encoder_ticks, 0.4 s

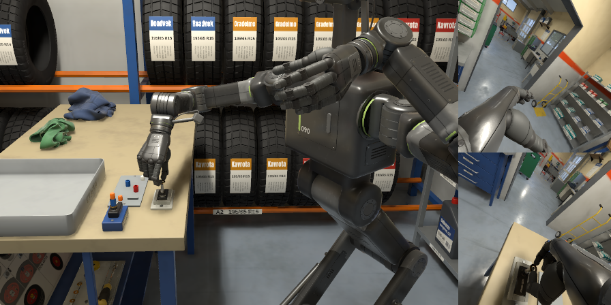R joints 62 59 -56 114 76 -65 3, 458 -194 63, 0 0 -100, 69 72 0, 5, tips 18 32 106, 18 60 108, 6 43 68, -10 42 60, -21 40 55. L joints 89 67 -32 135 -121 94 -45, 422 263 436, 77 -56 -29, -58 -81 4, 96, tips 15 12 123, 21 -106 124, 4 -106 125, -13 -107 122, -28 -104 102. Torso joints 285. Base. Camera 858 811 580, -49 -79 -37, -85 52 1
2752,2714,1407,3343,2917,1308,2086,5,18,32,106,18,60,108,6,43,68,-10,42,60,-21,40,55,3064,2813,1683,3585,675,3123,1538,96,15,12,123,21,-106,124,4,-106,125,-13,-107,122,-28,-104,102,285,0,0,2048

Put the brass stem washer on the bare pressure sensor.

2715,2712,1394,3335,2888,1345,2077,3,18,33,105,18,57,107,6,43,68,-10,42,59,-21,40,55,3064,2813,1683,3585,674,3123,1538,96,15,12,123,21,-106,124,4,-106,125,-13,-107,122,-28,-104,102,285,0,0,2048
